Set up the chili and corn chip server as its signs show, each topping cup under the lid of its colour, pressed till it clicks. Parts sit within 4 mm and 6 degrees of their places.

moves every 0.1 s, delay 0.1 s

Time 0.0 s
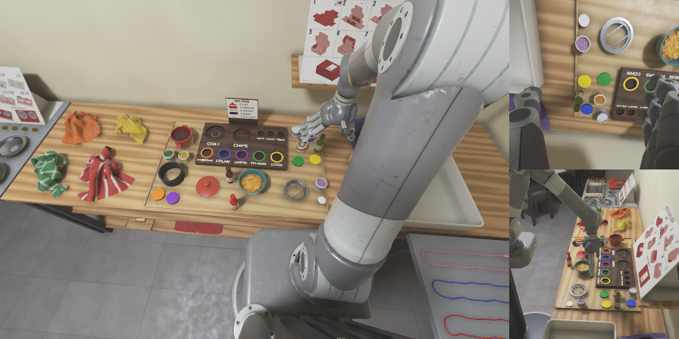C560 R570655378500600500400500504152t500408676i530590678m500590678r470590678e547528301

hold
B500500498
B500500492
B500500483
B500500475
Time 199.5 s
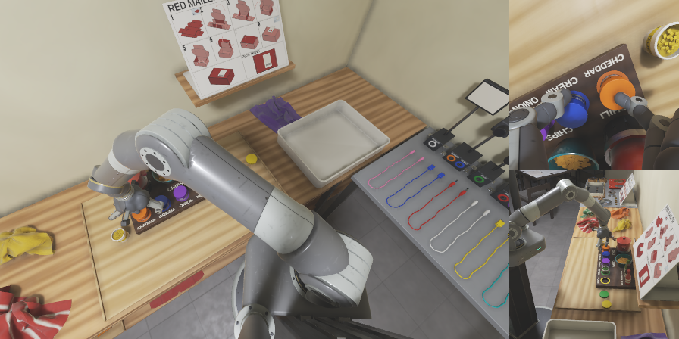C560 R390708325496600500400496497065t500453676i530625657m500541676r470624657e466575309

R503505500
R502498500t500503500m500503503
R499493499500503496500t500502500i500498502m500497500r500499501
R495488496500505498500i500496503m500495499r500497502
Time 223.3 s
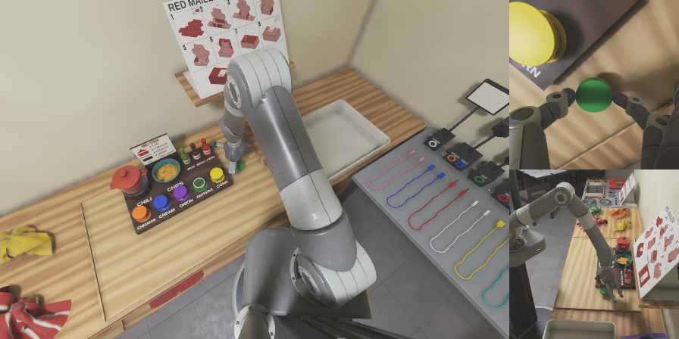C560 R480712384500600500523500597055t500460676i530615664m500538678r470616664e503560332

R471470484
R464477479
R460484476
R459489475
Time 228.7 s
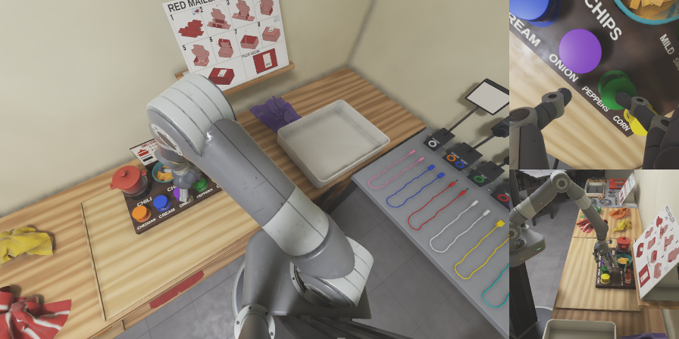C560 R435708351500600503523497597066t500453676i530625657m500542675r470623658e477560309

Rm500504504
Rm500505505
R500510498
R501505498m500505505
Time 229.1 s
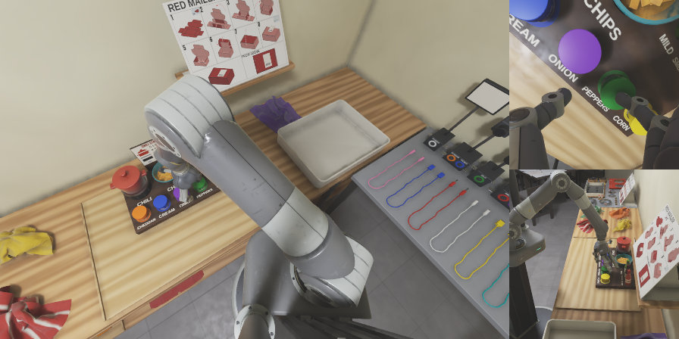C560 R435708350500600504523496597066t500453676i530625657m500543677r470623658e477559308

R501498498t500496500m500510504
R503489498t500494500m500513503
R506478497m500513501
R511468491m500502498
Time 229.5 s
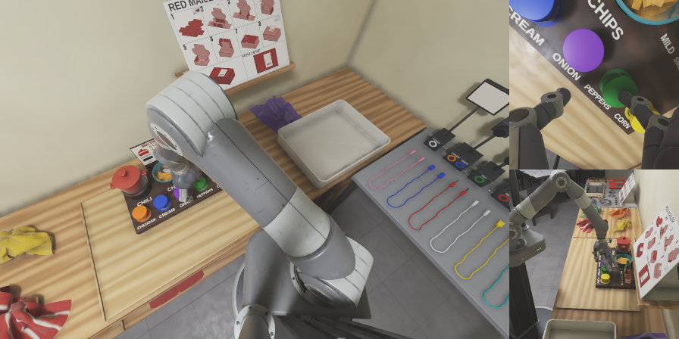C560 R437704349500600501523499597080t500450676i530625657m500553681r470623658e482555306

R515464485m500496497
R520463480
R523463478
R524463477
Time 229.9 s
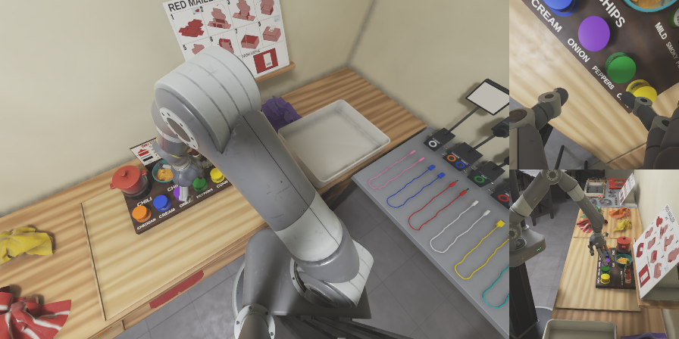C560 R444688342499600501523500597080t500448676i530625657m500551678r470623658e493541298

R525464476
R526465476
R526466476
R524469478
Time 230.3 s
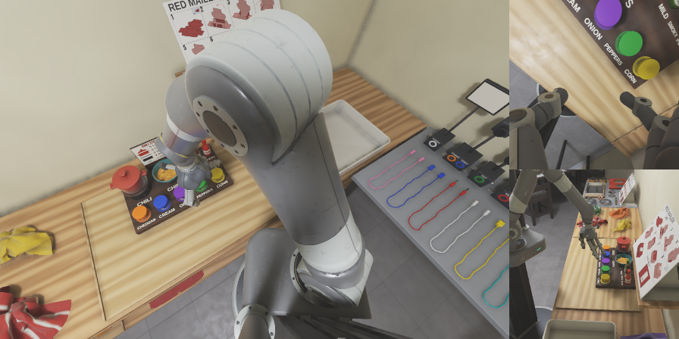C560 R455672331499600501523500597079t500448676i530625657m500551678r470623658e509529285

R521473480
R518478483
R515484486
R511492490
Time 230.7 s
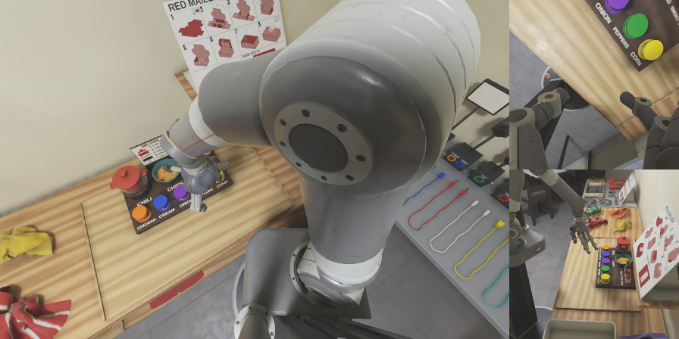C560 R464661323499600501523500597079t500448676i530625657m500551678r470623658e522523277

R507499493
hold
hold
hold
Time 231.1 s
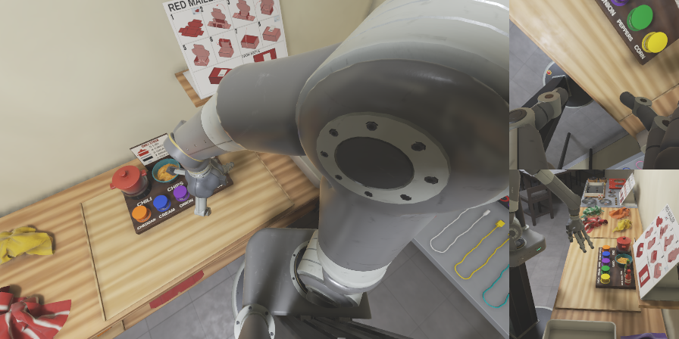C560 R467660320500600500523500597079t500448676i530625657m500551678r470623658e524523276

hold
hold
hold
hold
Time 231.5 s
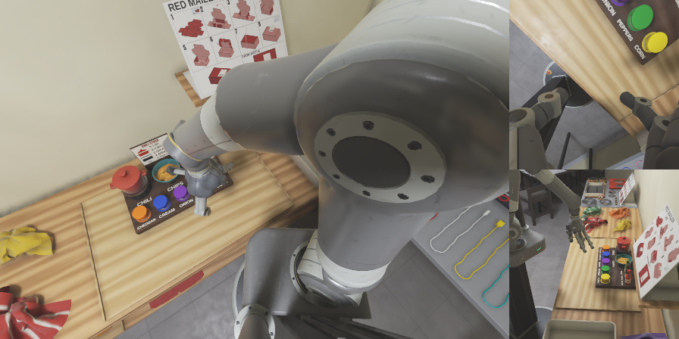C560 R467660320500600500523500597079t500448676i530625657m500551678r470623658e523523276

hold
hold
hold
hold
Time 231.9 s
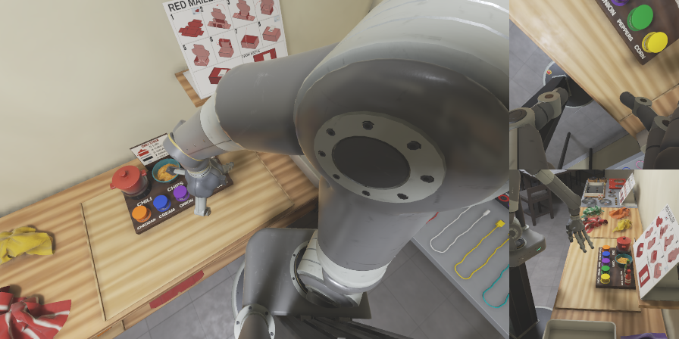C560 R467660320500600500523500597079t500448676i530625657m500551678r470623658e523523276

done
